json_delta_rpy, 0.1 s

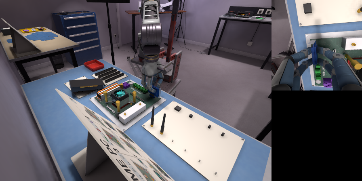R 902 402 64, -7 5 -100, 97 -21 -8, 7, tips 18 -17 146, 18 6 145, -18 7 146, -18 -15 146. Base. Camera 1381 663 439, -65 -49 -59, -60 80 -1

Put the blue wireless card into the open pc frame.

{"arm": {"position": {"x": 0.6, "y": 0.1, "z": -4.6}, "grip": 0.00, "index": {"index_x": 0.0, "index_y": -2.0, "index_z": -1.1}, "middle": {"middle_x": 0.0, "middle_y": -1.0, "middle_z": -0.1}, "ring": {"ring_x": 0.0, "ring_y": -1.0, "ring_z": 0.1}}}
